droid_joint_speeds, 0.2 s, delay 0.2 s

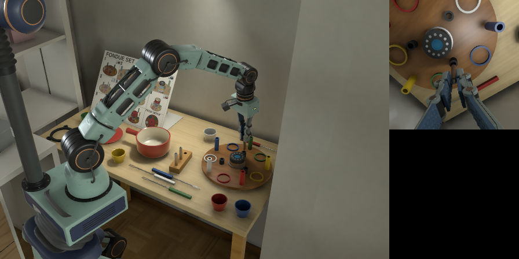R joints 16 43 1 74 0 57 -7, 637 -163 123, 10 -1 -99, 15 99 0, 11. Torso joints 275. Base. Camera -423 -888 997, 61 57 -56, 69 -72 1

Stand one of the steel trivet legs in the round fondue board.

[-0.01, 0.03, 0.00, 0.03, 0.00, -0.06, 0.00, 1.00, 0.000, 0.000, 0.000, 0.00]
